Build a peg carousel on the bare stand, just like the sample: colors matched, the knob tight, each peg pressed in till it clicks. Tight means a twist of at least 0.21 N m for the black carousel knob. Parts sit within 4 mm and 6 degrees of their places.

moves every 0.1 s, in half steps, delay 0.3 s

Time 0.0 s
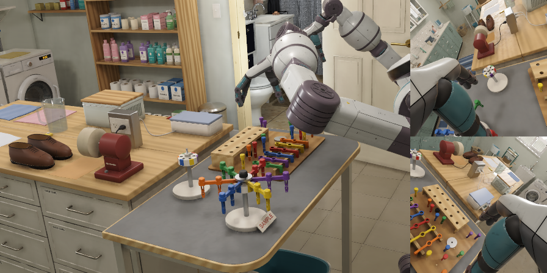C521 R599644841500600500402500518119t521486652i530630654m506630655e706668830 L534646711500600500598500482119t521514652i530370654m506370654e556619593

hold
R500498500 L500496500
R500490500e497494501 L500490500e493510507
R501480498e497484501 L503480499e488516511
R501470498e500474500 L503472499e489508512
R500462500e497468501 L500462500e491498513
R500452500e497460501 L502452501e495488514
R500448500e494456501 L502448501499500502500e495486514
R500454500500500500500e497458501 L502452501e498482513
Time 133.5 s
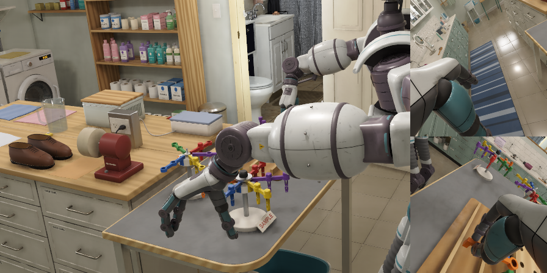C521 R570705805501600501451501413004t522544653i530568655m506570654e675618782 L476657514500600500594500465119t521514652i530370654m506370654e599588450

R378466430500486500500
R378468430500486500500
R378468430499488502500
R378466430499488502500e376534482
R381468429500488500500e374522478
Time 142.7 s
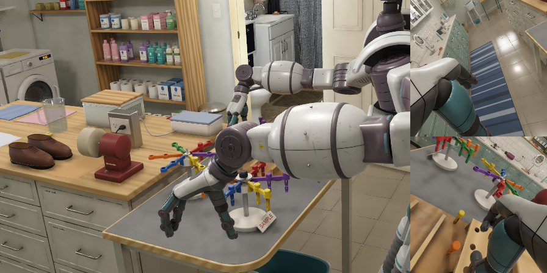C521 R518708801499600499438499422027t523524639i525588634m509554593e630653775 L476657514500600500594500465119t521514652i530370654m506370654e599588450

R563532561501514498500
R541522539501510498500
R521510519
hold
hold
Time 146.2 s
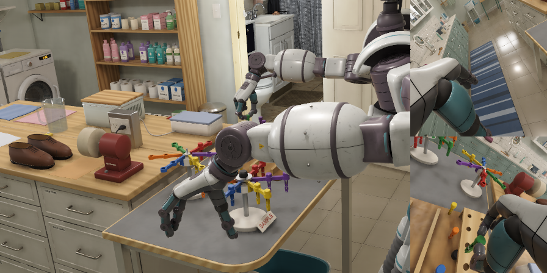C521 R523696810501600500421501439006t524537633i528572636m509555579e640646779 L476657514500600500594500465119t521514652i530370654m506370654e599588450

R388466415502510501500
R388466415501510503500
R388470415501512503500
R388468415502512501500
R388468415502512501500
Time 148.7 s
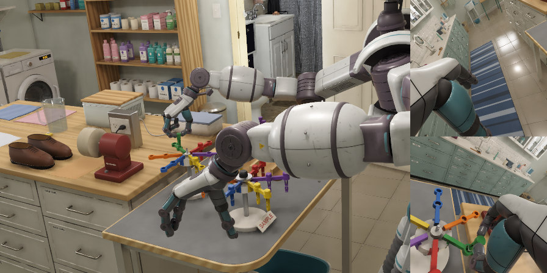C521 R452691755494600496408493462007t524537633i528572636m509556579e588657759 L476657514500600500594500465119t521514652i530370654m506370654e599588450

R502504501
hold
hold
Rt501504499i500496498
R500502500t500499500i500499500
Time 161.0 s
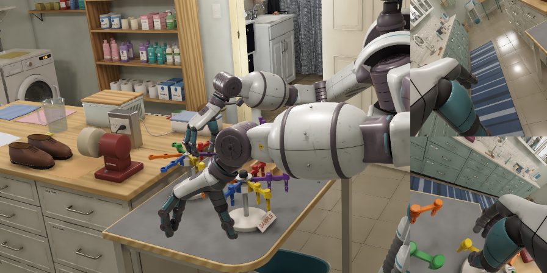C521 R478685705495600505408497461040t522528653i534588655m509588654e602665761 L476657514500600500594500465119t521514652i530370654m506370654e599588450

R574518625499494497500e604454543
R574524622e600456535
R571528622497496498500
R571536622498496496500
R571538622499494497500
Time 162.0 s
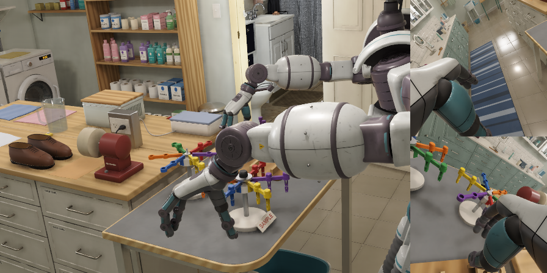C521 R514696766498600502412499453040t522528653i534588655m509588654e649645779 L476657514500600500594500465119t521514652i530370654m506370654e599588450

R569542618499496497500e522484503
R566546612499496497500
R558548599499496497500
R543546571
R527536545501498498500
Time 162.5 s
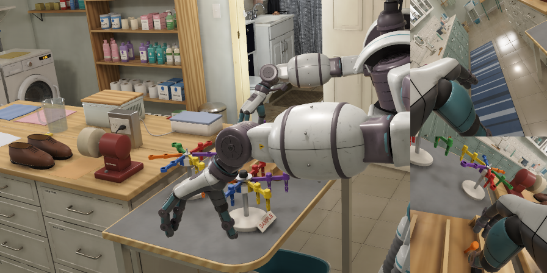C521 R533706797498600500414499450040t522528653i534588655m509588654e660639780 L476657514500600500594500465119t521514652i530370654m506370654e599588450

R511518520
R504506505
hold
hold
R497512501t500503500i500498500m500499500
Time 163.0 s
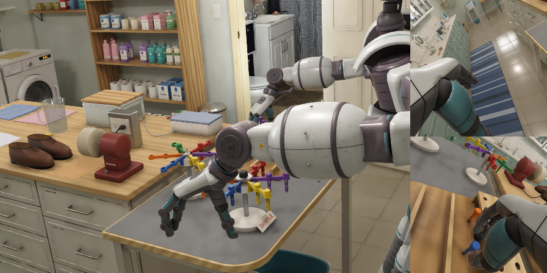C521 R542716814499600499415499448040t522528653i534588655m509588654e659642779 L476657514500600500594500465119t521514652i530370654m506370654e599588450

R496524499t500506500i500495500m500495500
R495528497i500495500
R497520498501500498500t500505500i500495500m500495500
R499510502t499504500i500495500m500495500
Rt499504500i500495500m500495500
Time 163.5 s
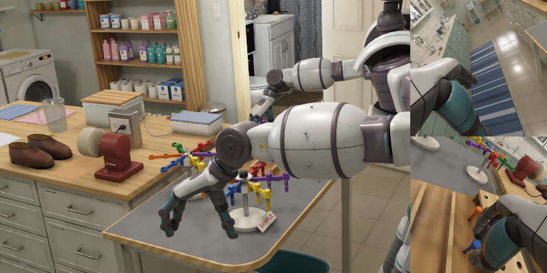C521 R542718813500600500415500448036t522530653i534586655m509587654e659643779 L476657514500600500594500465119t521514652i530370654m506370654e599588450

Rt500504500i500495500m500495500
Rt500504500i500494500m500495500
Rt500504500i500494500m500495500
Rt500505500i500494500m500495500
Rt500502500i500494500m500498500
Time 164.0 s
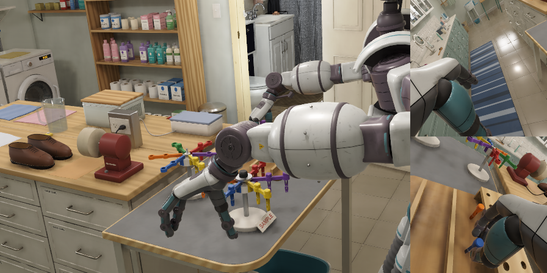C521 R542720813500600500415500448021t521537653i534578655m509578654e658645778 L476657514500600500594500465119t521514652i530370654m506370654e599588450

Ri500498500
R500502500t500507498i499498499m500497499
R500500500t501512497i499496498m500495498
R500488500
R500472500t501511497i499494498m500494498
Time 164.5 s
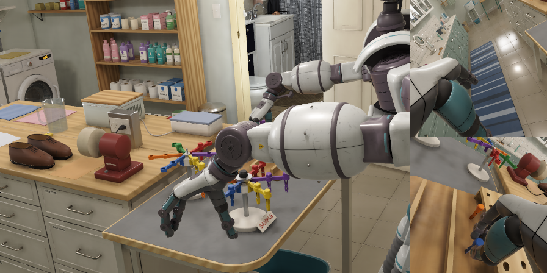C521 R542720813500600500415500448013t521539654i534571655m509574655e658645779 L476657514500600500594500465119t521514652i530370654m506370654e599588450

R500448500
R499428497
R493416493500502500500e513456514
R486418485500504500500e508458513
R463428465498510499500
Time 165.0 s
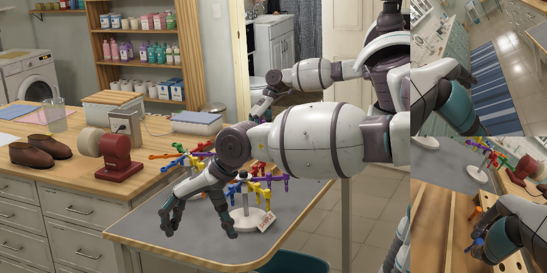C521 R542715813500600501415501448011t522541653i534571655m509574655e659642779 L476657514500600500594500465119t521514652i530370654m506370654e599588450

R441436445498514499500
R422448424498518499500t501512497m499494497
R411452414499522502500t501513496i498493498m499493497
R405454409501524503500t502514496m499492497
R406454408501524503500t502515496
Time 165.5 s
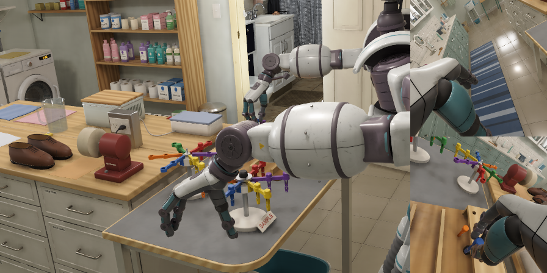C521 R535696807501600500412501453011t521541653i534571655m509574655e659635782 L476657514500600500594500465119t521514652i530370654m506370654e599588450

R407454409500522500500i499492497
R407454409500522500500
R405456409499524502500
R406458408501524503500
R406460408502524501500
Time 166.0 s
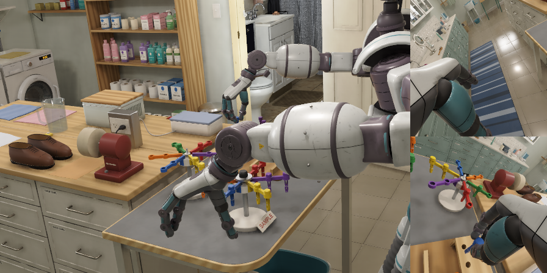C521 R512684784501600500404501472010t522542653i534571655m508573655e646640781 L476657514500600500594500465119t521514652i530370654m506370654e599588450

R406464408502524501500
R404468404500524500500
R404472404500524500500
R402476405502524501500e384512456
R402482405502524501500
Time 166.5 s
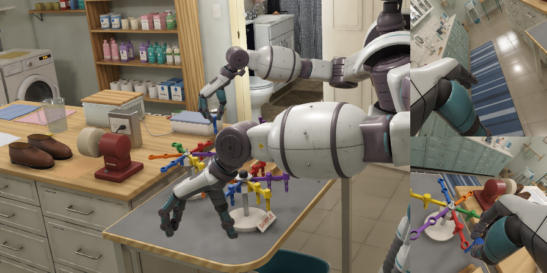C521 R488674761501600500400501493010t522542653i534571655m508573655e622648776 L476657514500600500594500465119t521514652i530370654m506370654e599588450

R404492404502524501500
R405508405500522500500
R411524411502522501500
R418534421502520501500
R439538441502516501500
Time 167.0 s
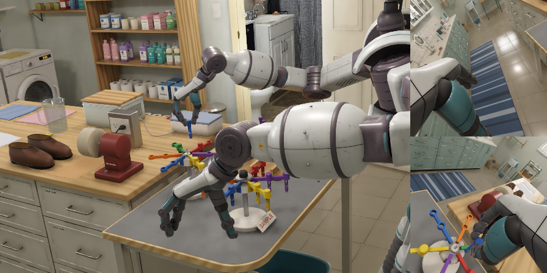C521 R463668736500600500401500514010t522542653i534571655m508573655e592652764 L476657514500600500594500465119t521514652i530370654m506370654e599588450

R461530461502510501500
R484518484
R496510495t501512496i498494498m500494497
R501504503500500500500t501510497i498495498m500495497
R502502501
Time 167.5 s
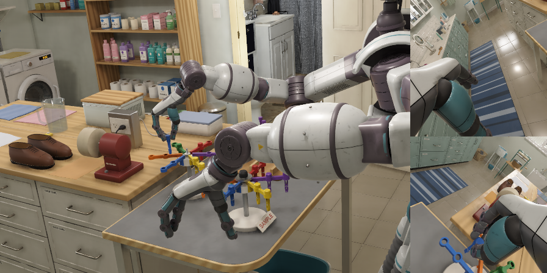C521 R445675719500600500405500530010t522542653i534571655m508573655e573656749 L475658514500600500594500465119t521514652i530370654m506370654e599588450

Rm500495498
R507508497503500499500
R512514494507500500500
R516526491507500500500e513508506
R516532491507500500500
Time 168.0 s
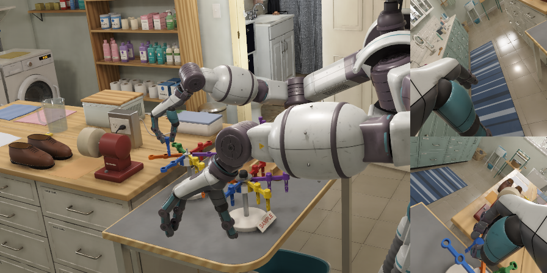C521 R444676718500600500405500530011t522541653i534571655m508573654e573656748 L476657514500600500594500465119t521514652i530370654m506370654e599588450

R511542495
R504548498
R500554500
R500556500
R502548501
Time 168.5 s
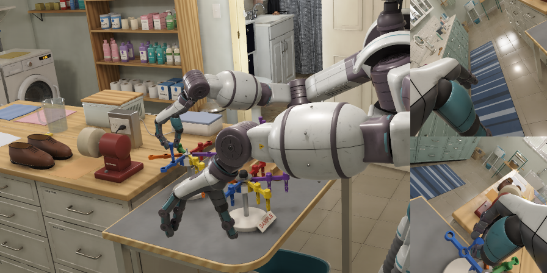C521 R448683716500600505405498530011t522541653i534571655m509573654e575659749 L476657514500600500594500465119t521514652i530370654m506370654e599588450

R501530503
hold
hold
hold
hold
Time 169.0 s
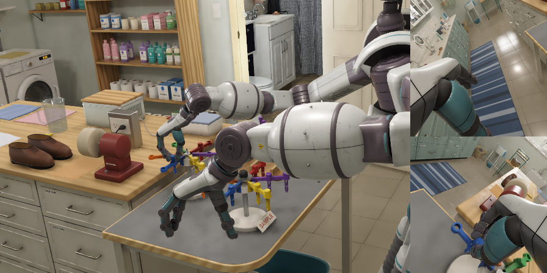C521 R448694717500600505405499530011t522541653i534571655m509573655e578664747 L476657514500600500594500465119t521514652i530370654m506370654e599588450

R500504500t500508498i499496499m500496498
Rt500503499i500499499m500499499
Rt500499500i500501500m500501500
hold
Rt500499500i500501500m500501500
Rt500499500i500501500m500501500
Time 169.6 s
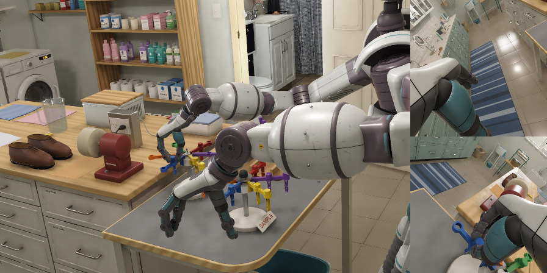C521 R448695717500600505405499530011t522541653i534572655m509574654e578664747 L476657514500600500594500465119t521514652i530370654m506370654e599588450

Rt500497500i500503500m500503500
R500498500t500493500i500509500m500507500
R500486500t500491500i500511500m500510500
R502470501t500490500i500512500m500510500
R510452510t500494500e502478518
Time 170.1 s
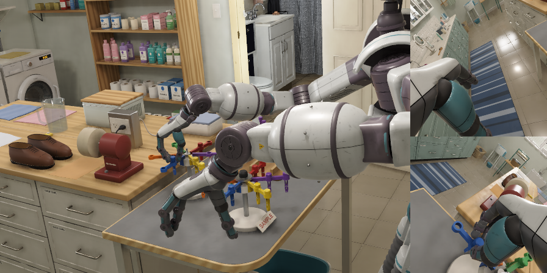C521 R448695717500600505405499530016t521538653i534574655m509576655e578664747 L476657514500600500594500465119t521514652i530370654m506370654e599588450

R525442524500502500500
R551448550500504500500
R576464572498506499500
R597486592498508499500
R605496602497508501500e611488568
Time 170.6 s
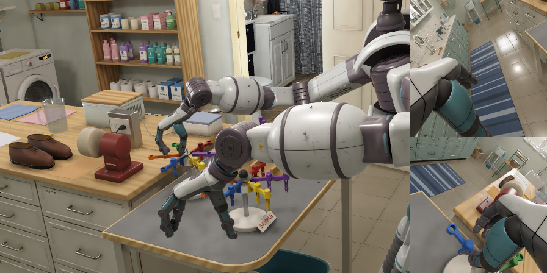C521 R450687719500600506405498530040t521528653i534588655m509588655e579661750 L476658514500600500594500465119t521514652i530370654m506370654e599588450

R609510603498508499500e622484566
R607516601498510499500e624480560
R606524600498510499500e626478551
R606528600498508499500e627470545
R606528600498508499500e628462540
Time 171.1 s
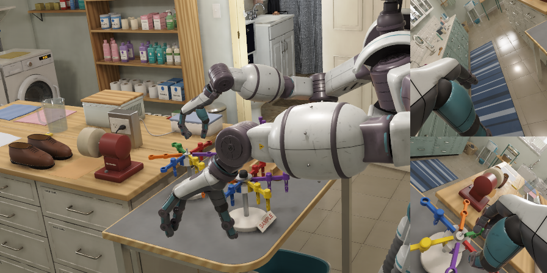C521 R473682741499600505407498536040t521527653i534589655m509588655e603658766 L476657515499600500594501465119t521514652i530370654m506370654e599588450

R606530600498510499500e626452536
R607534599497510498500
R604530599498508499500
R604530599498508499500
R604532599498508499500
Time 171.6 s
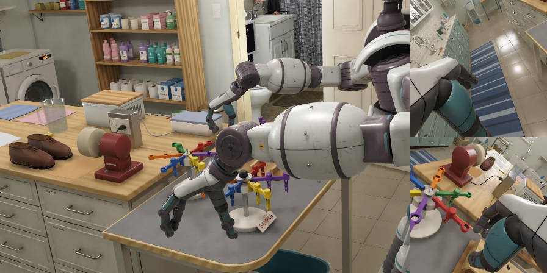C521 R500689766500600504410498544040t521527653i534589655m509588655e636650777 L476658514500600500594500465119t521514652i530370654m506370654e599588450

R604532599497510501500
R604532599499510502500
R606532600500508500500
R605532597498508499500
R605532597498510499500
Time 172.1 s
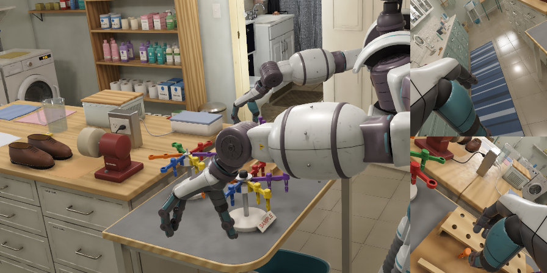C521 R527697791500600502413499550040t521527653i534589655m509588655e664630782 L476657514499600500594501465119t521514652i530370654m506370654e599588450

R604532599498510499500
R604532599498508499500
R604534599497508501500
R600534594500508500500e509454494
R592536586500508500500e505478496
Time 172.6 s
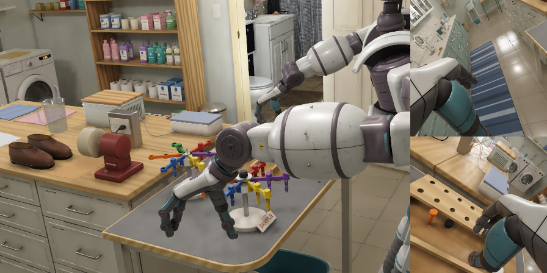C521 R553705816501600501418500557040t521527653i534589655m509588655e677602783 L476657514500600500594500465119t521514652i530370654m506370654e599588450

R569534562500506500500
R545530541
R518514520
R505504506
hold
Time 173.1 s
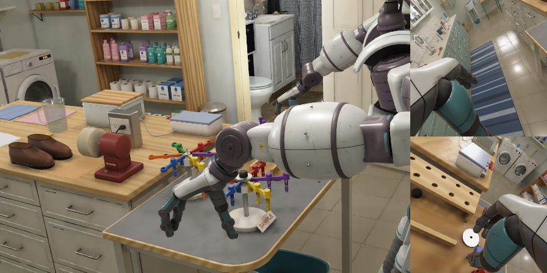C521 R577714838500600500421500562040t521527653i534589655m509588655e679592782 L476658514500600500594500465119t521514652i530370654m506370654e599588450

hold
R497512501500502500500t500504500i500498500m500498500
R494524501t500507500i500494500m500495500
R496528499
R497520501t500506500i500494500m500495500
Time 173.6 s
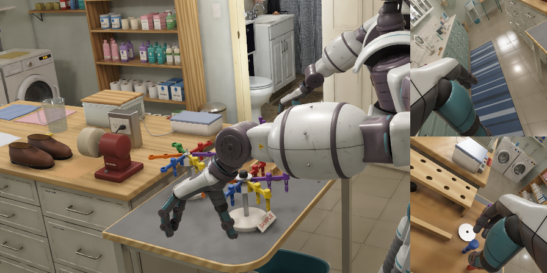C521 R579715841500600500422500562040t521527653i534589655m509588655e679592782 L476657514500600500594500465119t521514652i530370654m506370654e599588450

Rt500504500i500494500m500495500
R500504500t500504500i500494500m501495500
Rt500505500i500494500m501495500
R500500500t500505500i500494500m500495500
Rt500505500i500494500m500494500
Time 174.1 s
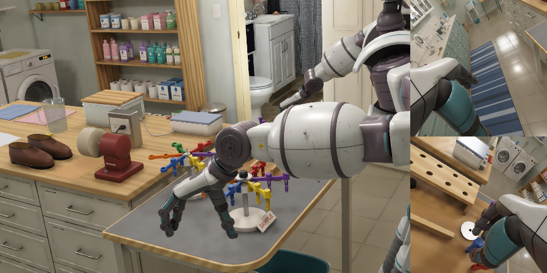C521 R578720841500600500422500563025t521536654i534581655m509581655e679597782 L476657514500600500594500465119t521514652i530370654m506370654e599588450

Rt500505500i500494500m500494500
Rt500500499i500493499m500500499
Rt500507498i499497499m499497498
Rt501513496i499497498m499495497
R500498500
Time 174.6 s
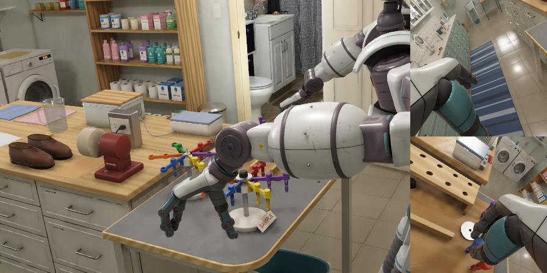C521 R578720841500600500422500563013t522540654i534572655m509575655e679597782 L476657514500600500594500465119t521514652i530370654m506370654e599588450

R498488499i499496498
R495472497t501510497m500494498
R481454485
R463442465
R438442442
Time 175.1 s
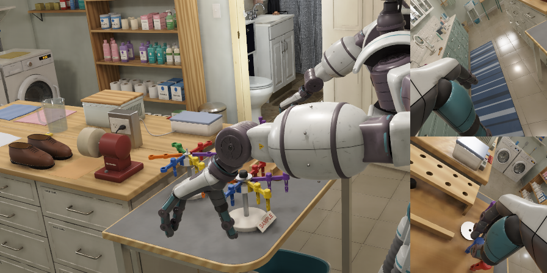C521 R578720841500600500422500563010t522542653i534571654m509575655e679597782 L476657514500600500594500465119t521514652i530370654m506370654e599588450

R417448423t501511497
R403456408t501513496i499495498m500493497
R397456406t501514496i498494498m500492497
R397456406
R398456405
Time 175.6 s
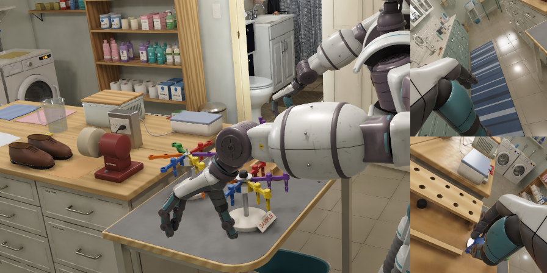C521 R567707830500600500422500563010t522542653i534571654m509575655e679593782 L476657514500600500594500465119t521514652i530370654m506370654e599588450

R398456405500498500500i499494498
R398458405
R398458405
R396458404
R398458405e395600490
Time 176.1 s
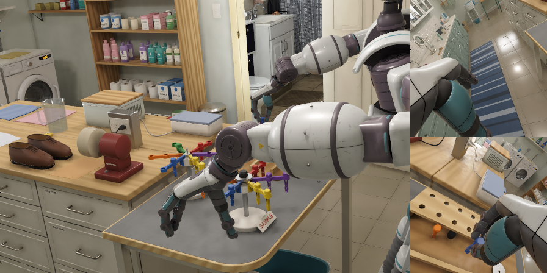C521 R541696806500600500422500563010t522542653i534571654m509575655e673613783 L476657514500600500594500465119t521514652i530370654m506370654e599588450

R396458404e384586485
R398456405e374574481
R396454404500498500500e369564475
R398462405e365552470
R395460405
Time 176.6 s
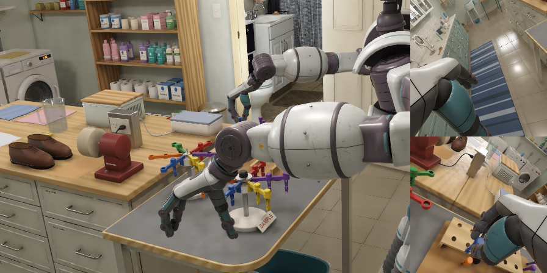C521 R515685782500600500422500562010t522542653i534571654m509575655e650640781 L476657514500600500594500465119t521514652i530370654m506370654e599588450

R396462404
R398466402
R396470401
R395474403e369504443
R396484401500498500500e376498440
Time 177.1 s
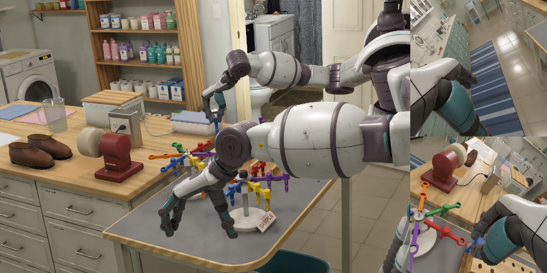C521 R489674758500600500422500562010t522542653i534571654m509575655e616653773 L476657514500600500594500465119t521514652i530370654m506370654e599588450

R396490401
R396506401
R396516401
R401528407
R410534416e422496426
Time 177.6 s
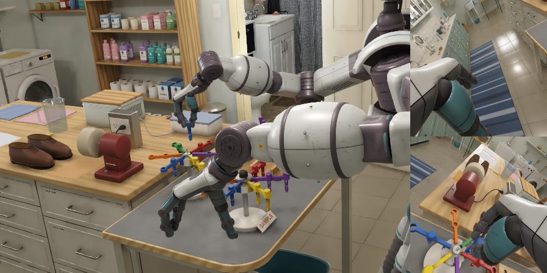C521 R462669732501600499421501562010t522542653i534571654m509575655e583655757 L476657514500600500594500465119t521514652i530370654m506370654e599588450

R432530436
R455524459
R481516482
R495506497
hold
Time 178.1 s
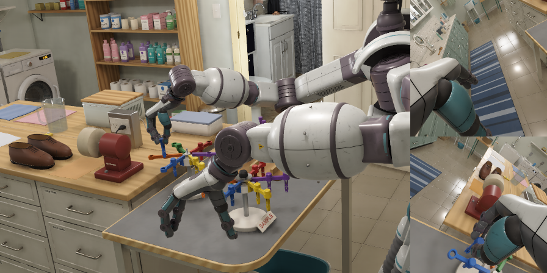C521 R439675710501600500421501561010t522542653i534571654m509575655e561654738 L475657514500600500594500465119t521514652i530370654m506370654e599588450

hold
R505508493504500501500
R507514486508500503500
R511524481510500502500
R511530484509500501500
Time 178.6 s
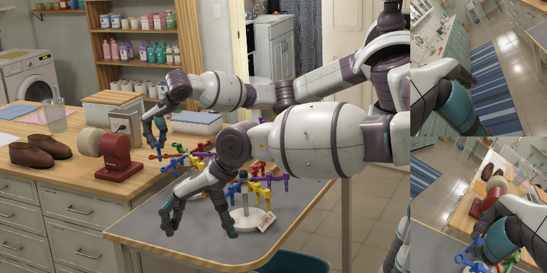C521 R436676708500600500421500561010t522542653i534571654m509575655e559655735 L476657514500600500594500465119t521514652i530370654m506370654e599588450

R508540491
R504548498
R501556503t500513496m499491496
R501560503e513520499
R502548501
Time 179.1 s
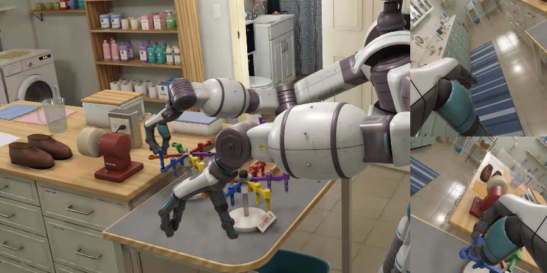C521 R438683704499600506421495561010t522542653i534571654m509575655e561658734 L476657514500600500594500465119t521514652i530370654m506370654e599588450

R502528501
hold
hold
hold
R500502500
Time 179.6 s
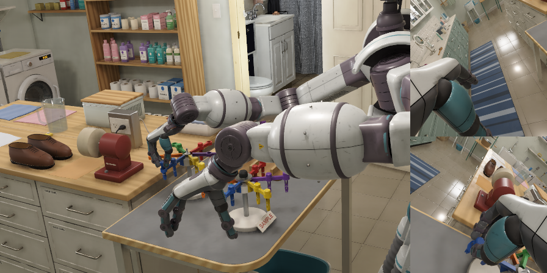C521 R439695705499600506421495561010t522542653i534571654m509575655e563663734 L476657514500600500594500465119t521514652i530370654m506370654e599588450

Rt500510497i499496499m500493497
R500502500t500503499i500499499m500498499
R500502500t500499500i500501500m500501500
hold
Ri500501500m500501500
Rt500499500i500501500m500501500
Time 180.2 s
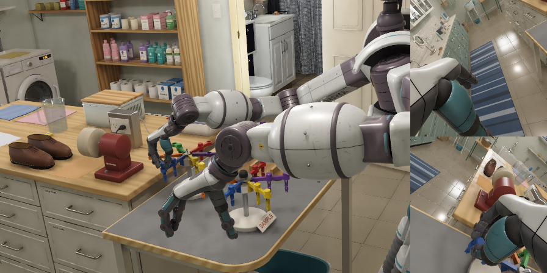C521 R439695705499600506421495561011t522541653i534571654m509575655e564663734 L476657514500600500594500465119t521514652i530370654m506370654e599588450

Rt500497500i500503500m500503500
Rt500493500i500510500m500507499
R500498500t500490500i499513500m500510499
R500486500t500489500i500512500m500510500
R502472501t500493500i500507500m500505500
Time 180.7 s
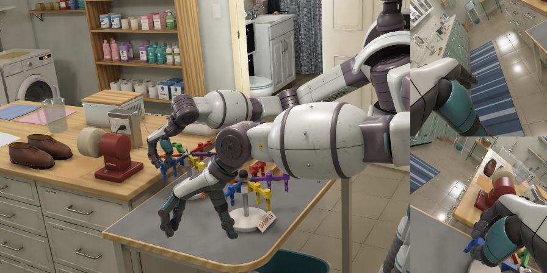C521 R439696705499600506421495561017t522539653i534574654m509578655e564663734 L476657514500600500594500465119t521514652i530370654m506370654e599588450

R510454514t500497500
R523448533
R544454567500502500500e537482555
R563468595500504500500e562488572
R577480614498504499500e583492580
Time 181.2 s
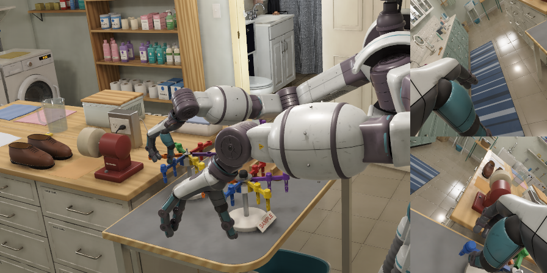C521 R440689707499600506421495561040t521528653i534588654m509588654e563662735 L476657514500600500594500465119t521514652i530370654m506370654e599588450

R582488620498504499500e592494578
R584498621498504499500e598494576
R584506621498504499500e603494569
R582514620498504499500e605492563
R582518620498504499500e605486559
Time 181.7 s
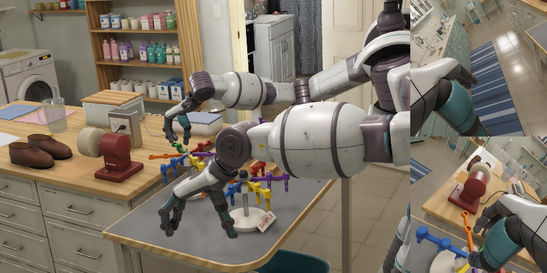C521 R457682732498600506423495563040t521528653i534588654m509588654e580659752 L476657515499600500594501465119t521514652i530370654m506370654e599588450

R584528621497504498500e607484553
R582526620497504501500e606480547
R582524620497504501500e605474541
R583530619498504499500e601474536
R582530620498506499500e596470533
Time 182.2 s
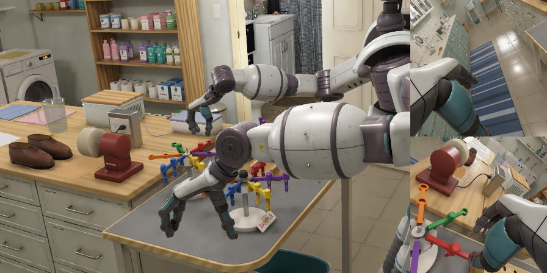C521 R478687763499600504425497566040t521528653i534588654m509588654e606656768 L476657514500600500594500465119t521514652i530370654m506370654e599588450

R582530618e593466528
R580530619499504502500e589462523
R580528619499504502500e584460519
R583532619e576460516
R583532619498504499500e569460514
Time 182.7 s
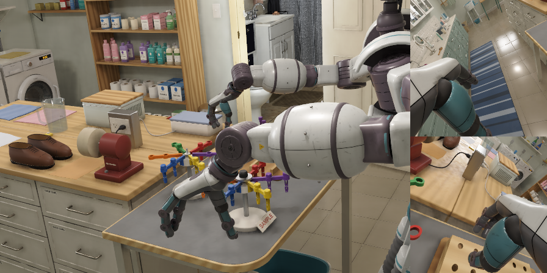C521 R499694793500600503427498568040t521528653i534588654m509588654e632649777 L476657514500600500594500465119t521514652i530370654m506370654e599588450

R583528619498506499500e561460511
R582528618e553464508
R582530618499504502500e544468506
R580530619499504502500e535472505
R582530620499504502500
